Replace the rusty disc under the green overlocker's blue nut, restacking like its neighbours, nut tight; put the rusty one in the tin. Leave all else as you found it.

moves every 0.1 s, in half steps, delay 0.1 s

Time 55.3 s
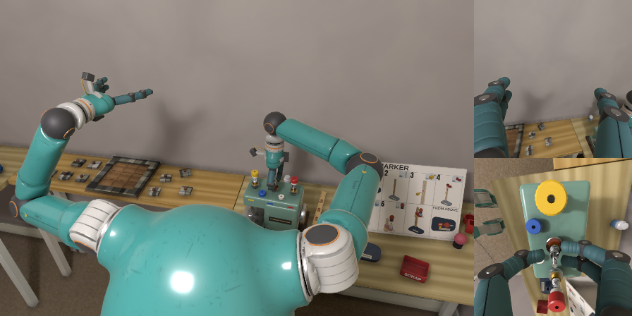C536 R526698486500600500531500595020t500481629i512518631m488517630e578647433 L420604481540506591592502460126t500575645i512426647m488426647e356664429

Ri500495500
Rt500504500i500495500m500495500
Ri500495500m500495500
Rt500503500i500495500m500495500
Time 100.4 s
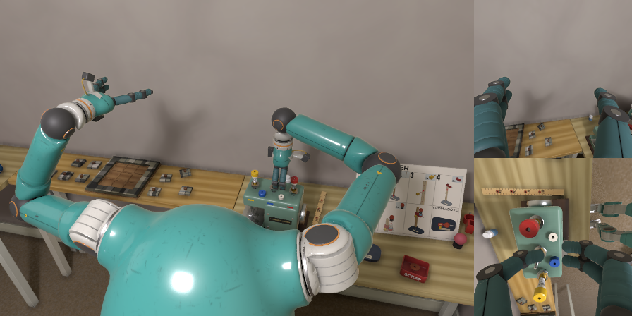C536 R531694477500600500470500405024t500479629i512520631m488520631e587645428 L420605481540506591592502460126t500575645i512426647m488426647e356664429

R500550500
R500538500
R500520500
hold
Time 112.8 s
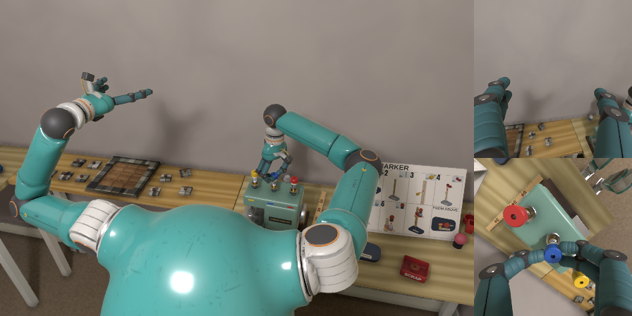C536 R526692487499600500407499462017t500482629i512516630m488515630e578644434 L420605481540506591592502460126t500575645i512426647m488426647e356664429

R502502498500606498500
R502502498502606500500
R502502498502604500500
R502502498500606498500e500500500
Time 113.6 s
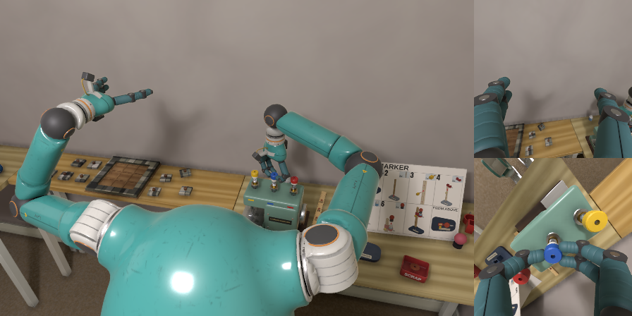C536 R526692486500600500462500592017t500482629i512516630m488515630e578646434 L420604481540506591592502460126t500575645i512426647m488426647e356664429

R498502498500604498500e498500500
R498500498500604498500
R498500498500606500500
R498502498500606500500
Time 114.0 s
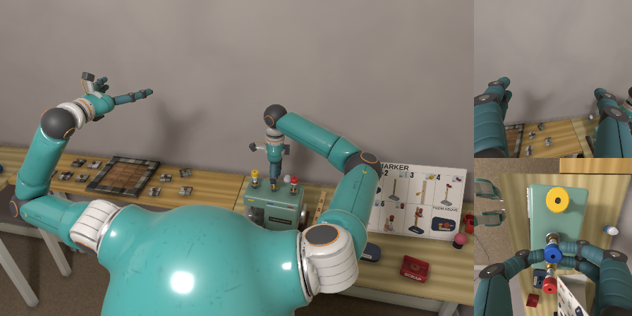C536 R526692486500600500537500593017t500482629i512516630m488515631e577647434 L420604481540506591592502460126t500575645i512426647m488426647e356664429

R498502498500604500500
R498500500500604500500e498500500
R498500500500606500500
R498502500500606500500
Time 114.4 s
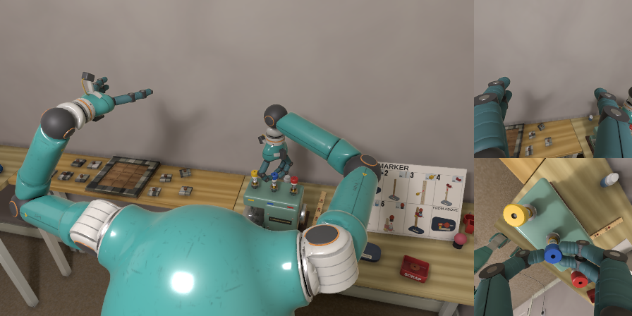C536 R526692486500600500592500540017t500482629i512516630m488515631e577648434 L420604481540506591592502460126t500575645i512426647m488426647e356664429

R498502500500604500500t500507496i500493496m500494497
R498500502500604498500t500502499i500497499m500498499
R498500502500600498500t500499500i500501500m500501500e496502501
R500500502502566500500t500498500i500502500m500502500
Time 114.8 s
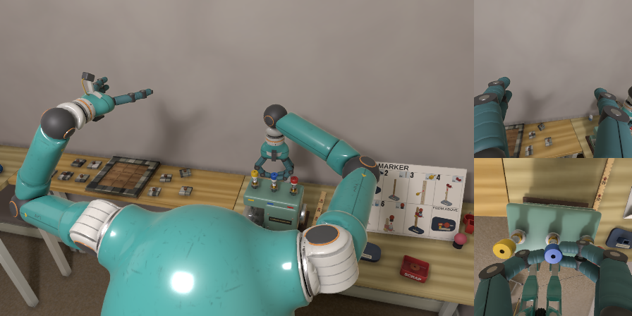C536 R526692486500600500594500465018t500482629i512516630m488516631e576649434 L420604481540506591592502460126t500575645i512426647m488426647e356664429

Rt500496500i500503500m500503500
R500502500500490500500t500495500i500505500m500504500
R500500500500462500500i500504500
R500500500500430500500t500499500m500504500
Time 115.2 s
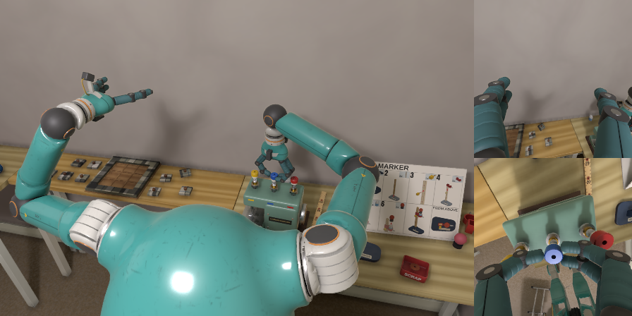C536 R526692486500600500589500453025t500477629i512520630m488519631e576649434 L420604481540506591592502460126t500575645i512426647m488426647e356664429

R500498500498404500500
R500500500498392500500
R500500500498392502500
R502500498500392502500
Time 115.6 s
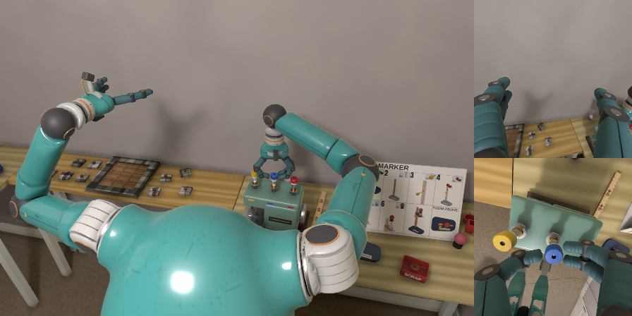C536 R526692486500600500598500522028t500477629i512522630m488522631e576649434 L420604481540506591592502460126t500575645i512426647m488426647e356664429

R502498498500390500500
R502500500498390500500
R500500500498390500500
R500500500500390500500
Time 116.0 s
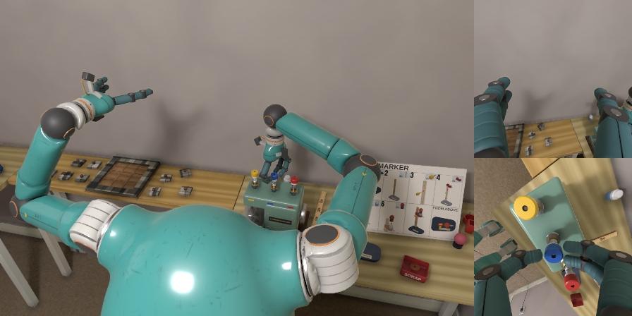C536 R526692486500600500543500590028t500477629i512522630m488522631e577648434 L420604481540506591592502460126t500575645i512426647m488426647e356664429

R500500500500390500500e504490499
R502500500498390500500
R500498500498390500500
R500498500498390502500
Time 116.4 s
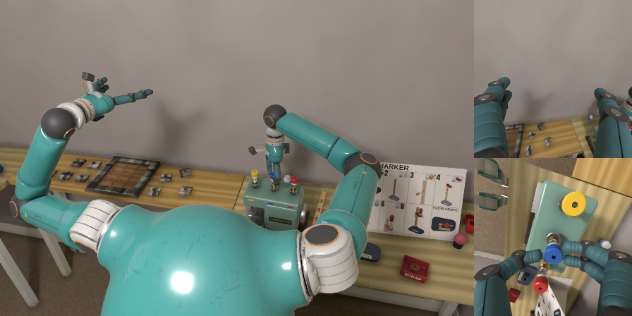C536 R526691486500600500463500593028t500477629i512522630m488522631e577646434 L420604481540506591592502460126t500575645i512426647m488426647e356664429

R500500500498392502500
R502500502500392500500
R502500502500390500500e500490500
R500500500498390500500
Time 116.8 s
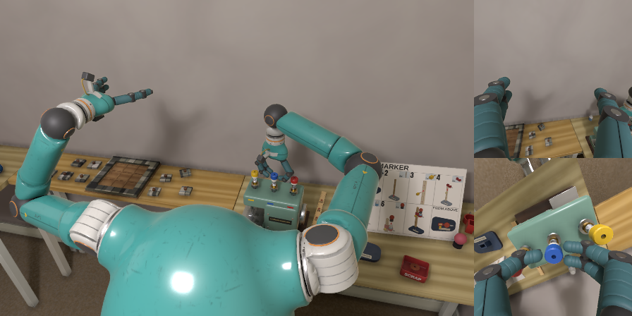C536 R526691486500600500412500547028t500477629i512522630m488522631e578646433 L420604481540506591592502460126t500575645i512426647m488426647e356664429

R500500500498390500500
R500500502500390500500
R500498502500392500500
R498498500498392500500
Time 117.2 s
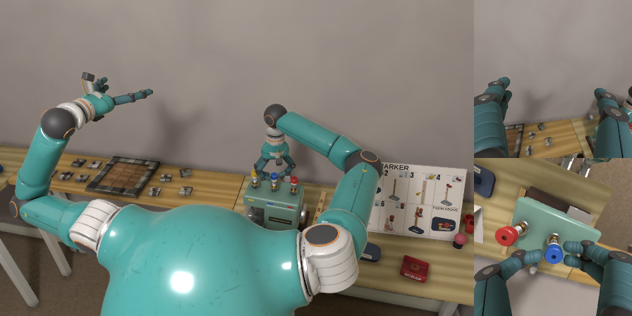C536 R526691487500600500409500459028t500477629i512522630m488522631e578645434 L420605481540506591592502460126t500575645i512426647m488426647e356664429

R498500500498390500500
R500500500500390502500e502492500
R500500500500390502500
R500498500500390500500
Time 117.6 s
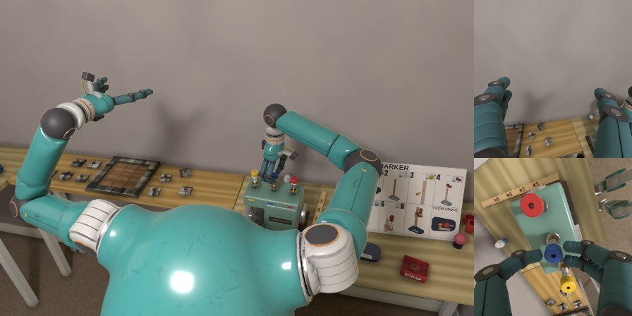C536 R526691487500600500458500409028t500477629i512522630m488522631e578644433 L420604481540506591592502460126t500575645i512426647m488426647e356664429

R498500500498390500500t500506500i500496500m500496500
R498500500498390500500i500495500m500495500
R498500500500398500500t500506500m500495500
R500500500500436500500t500498500i500495500m500495500
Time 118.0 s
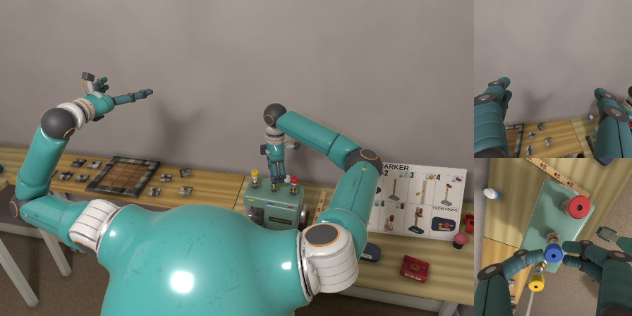C536 R526691487500600500537500407021t500481630i512518630m488519631e577644434 L420605481540506591592502460126t500575645i512426647m488426647e356664429

Rt500498500i500495501m500495500
R500500498500496500500t500499499i500501500m500499499
R500500500t500504498i500498498m500497498
Rt500508496i500496497m500495497
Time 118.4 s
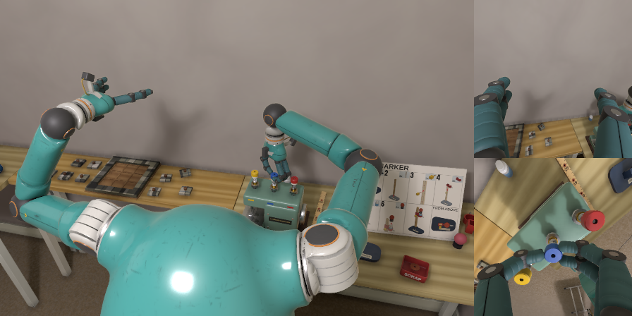C536 R526691486500600500554500416019t500480630i512516631m488516631e577644434 L420604481540506591592502460126t500575645i512426647m488426647e356664429

R500500502500508500500t500507497
R500498500500546500500t500507497i500494498m500494497e502494500
R500498500500588500500m500493497
R500498500502608500500t500507497i500493497
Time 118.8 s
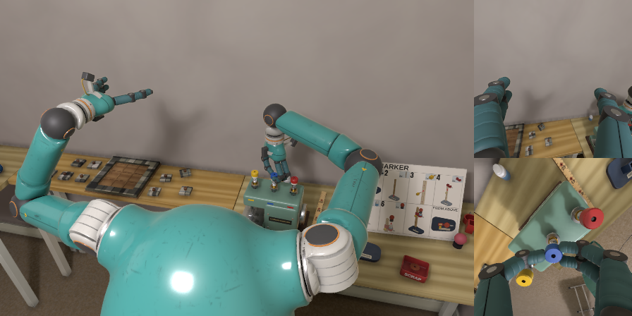C536 R526691487500600500524500403017t500482629i512516630m488516630e577643434 L420605481540506591592502460126t500575645i512426647m488426647e356664429

R500500500502612500500
R502500500502614500500m500492497e502500500
R502500500500614500500t500509495i500492496m500492496
R502500500500612500500t500510495m500491496
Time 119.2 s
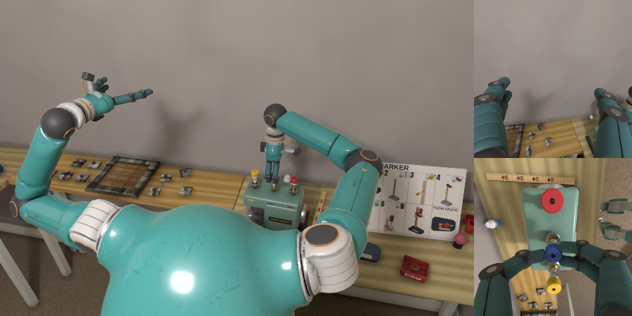C536 R526691486500600500453500412017t500482629i512516630m488516631e578644434 L420604481540506591592502460126t500575645i512426647m488426647e356664429

R502500500502612498500
R502500500502612498500e500498500
R502500500502614500500
R502500500502614500500
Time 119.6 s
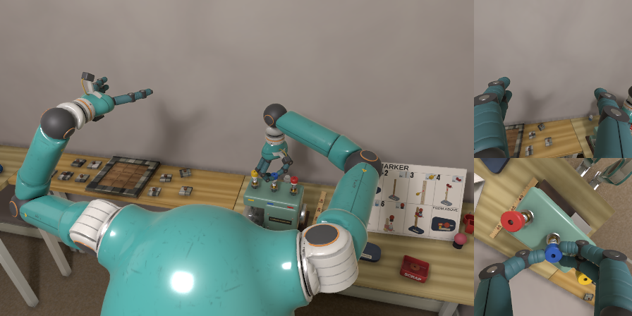C536 R526691486500600500403500475017t500482629i512516630m488516631e578645433 L420604481540506591592502460126t500575645i512426647m488426647e356664429

R502500500500612500500
R500500498500612498500
R500500498500612498500e500498500
R500500498500612498500
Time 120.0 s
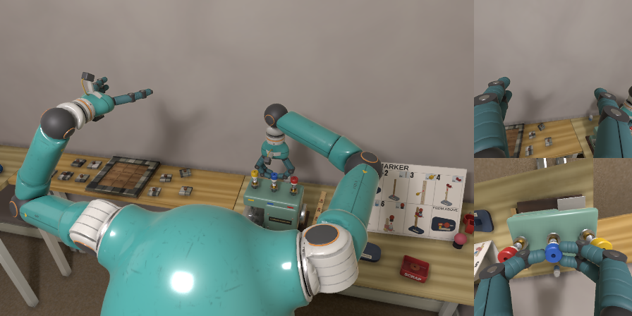C536 R526691486500600500417500555017t500482629i512516630m488516631e577646434 L420605481540506591592502460126t500575645i512426647m488426647e356664429

R500500498502612500500
R500500498502614500500
R500500498500612500500
R500500498500612498500e496500501
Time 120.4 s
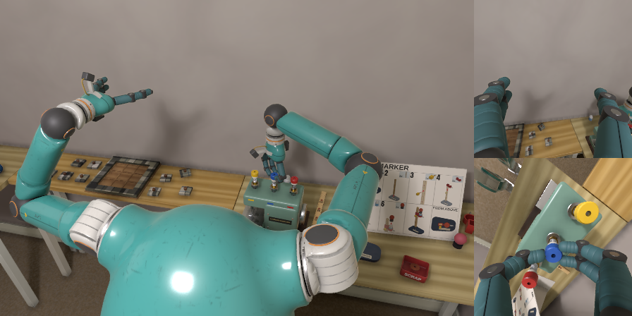C536 R526691486499600501485499599017t500482629i512516630m488516631e578647433 L420604481540506591592502460126t500575645i512426647m488426647e356664429

R500500500500612498500
R498500500500612500500
R498500500500612500500
R498500500500612500500e498502502
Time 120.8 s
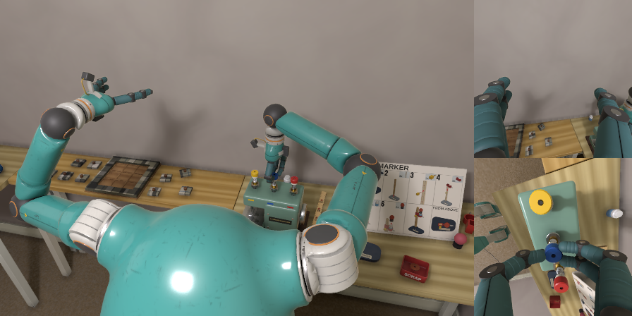C536 R526691486500600501563500578017t500482629i512516630m488516631e577648434 L420604481540506591592502460126t500575645i512426647m488426647e356664429

R498500500500614500500
R500500500500614500500e504482499
R500500500500612500500t500507496i500493497m500493496
R500500500502612500500t500502499i500498499m500497499
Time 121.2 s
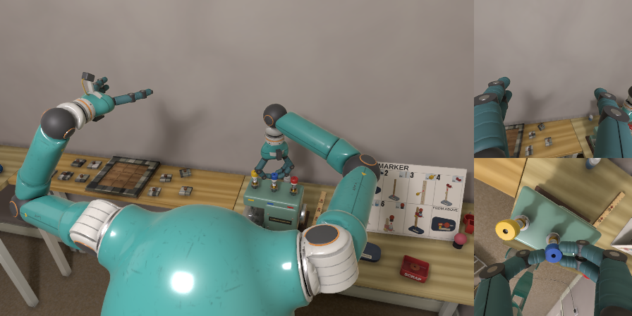C536 R526691486500600500600500495017t500482629i512516631m488516631e577646434 L420604481540506591592502460126t500575645i512426647m488426647e356664429

R500500500502604500500t500499500i500501500m500501500
R498500500500568500500t500498500i500502500m500502500e495516503
R498500500500528500500t500497500i500504500m500504500e492526502
R500500500500490500500t500496500i500505500m500505500
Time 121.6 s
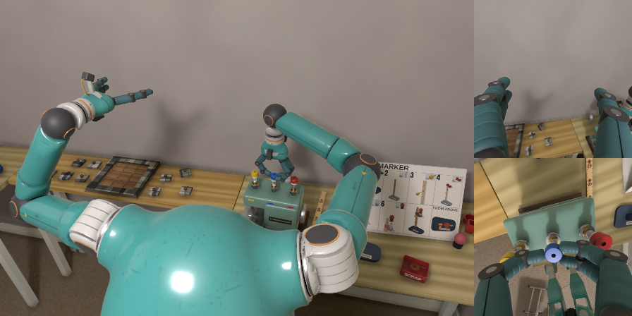C536 R526691486500600500585500447021t500480629i512518631m488518631e576650434 L420605481540506591592502460126t500575645i512426647m488426647e356664429

R500498500500462500500i500505500m500505500
R500500500500430500500i500503500e506482499
R502500500498404500500
R502500500498392500500e506482499
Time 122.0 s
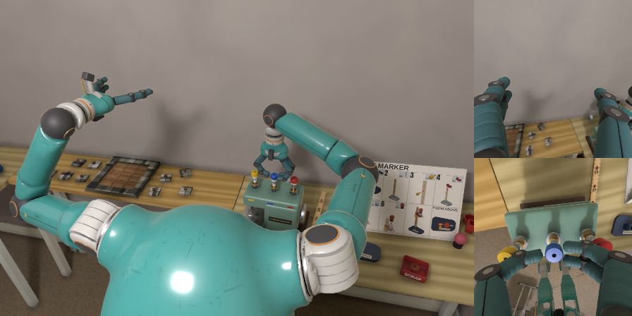C536 R526691486500600500598500482028t500477629i512522631m488522631e577648434 L420604481540506591592502460126t500575645i512426647m488426647e356664429

R500502498498390500500m500500499
R500498500500392502500
R500498500500390502500
R502500500500390500500
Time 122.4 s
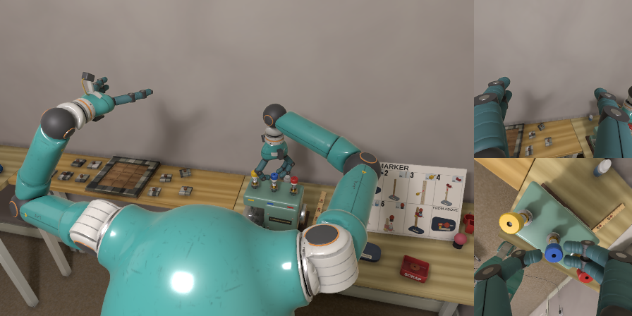C536 R526691486500600500581500558029t500477629i512522631m488522630e577646434 L420604481540506591592502460126t500575645i512426647m488426647e356664429

R502502498498392500500
R500500500498392500500
R500500500498390500500e502490500
R500500500500390500500
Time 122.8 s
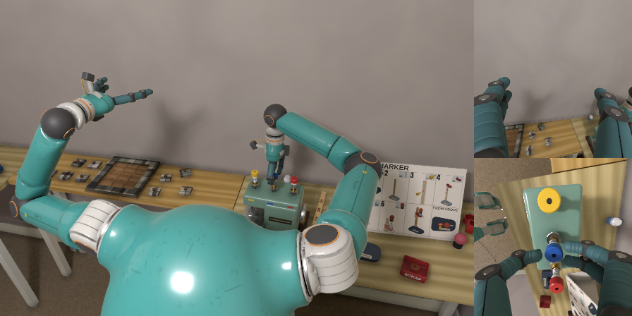C536 R526691486500600500503500600029t500476630i512522631m488522630e577645434 L420605481540506591592502460126t500575645i512426647m488426647e356664429

R502500500500390500500
R502500502498390500500
R502500502498390500500
R500500500498390502500
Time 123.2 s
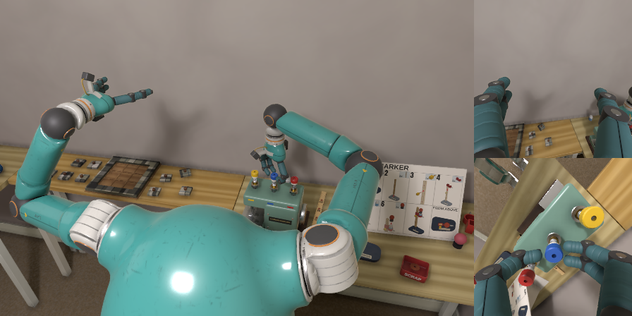C536 R526691486500600500437500578029t500476630i512522631m488522630e578645434 L420604481540506591592502460126t500575645i512426647m488426647e356664429

R500498500500390502500e502492500
R500500502500392500500
R500500502500392500500
R498502500498390500500
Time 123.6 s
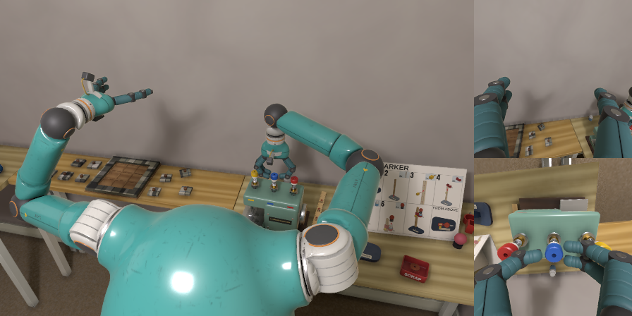C536 R526691486500600500400500498029t500477630i512522631m488522630e578644433 L420604481540506591592502460126t500575645i512426647m488426647e356664429

R500498500498390500500
R500498500498390500500
R500500502500392500500e500492500
R498500500500390502500
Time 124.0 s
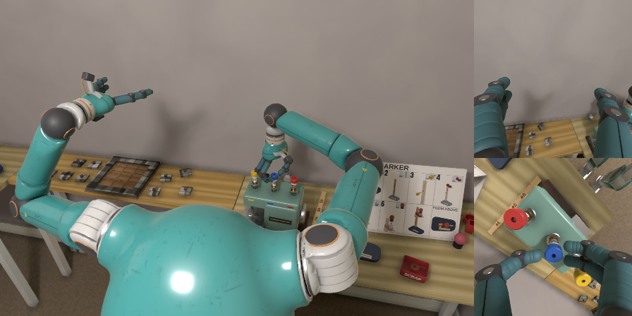C536 R526691486500600500426500433029t500477630i512522631m488522630e578643434 L420604481540506591592502460126t500575645i512426647m488426647e356664429

R498500500498390500500
R500502500498390500500
R500500500500390500500t500504500i500496500m500496500
R500500500500392500500t500505500i500495500m500495500
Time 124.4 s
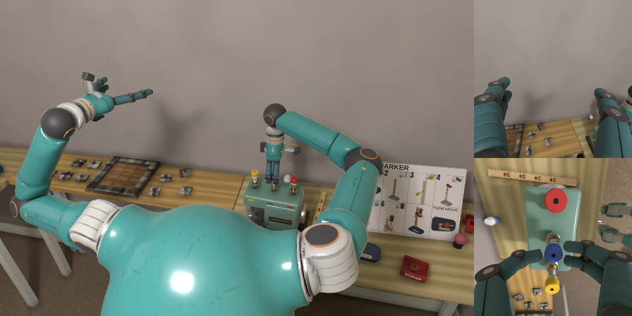C536 R526691487500600500498500400029t500477630i512522631m488522630e578643434 L420605481540506591592502460126t500575645i512426647m488426647e356664429

R500500500500398500500i500495500e500492500
R500500500498434500500t500503500i500495500m500495500
Rt500498500i500495500m500495500
Ri500495500m500498501
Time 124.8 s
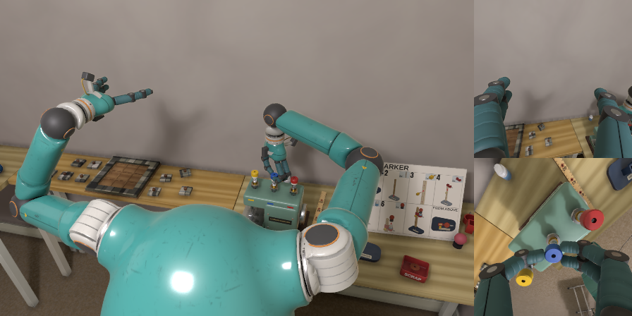C536 R526691487500600500554500416019t500480630i512516631m488517631e577642434 L420604481540506591592502460126t500575645i512426647m488426647e356664429

Rt500500499i500500499m500500499
R498500500502508500500t500505498i500497498m500497498
R498500500502546500500t500509496i500495497m500494497
R500500500500588500500t500507497m500495498
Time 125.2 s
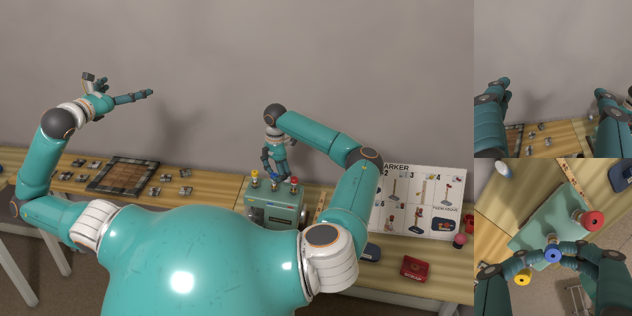C536 R526691487500600500548500413018t500481629i512515630m488516630e578642433 L420605481540506591592502460126t500575645i512426647m488426647e356664429

R500500500500608500500i500494497
R500500500502612500500t500506497m500494498e502498500
R500500500502612500500t500507496i500493496m500493497
R500500500502612500500t500508496i500492496
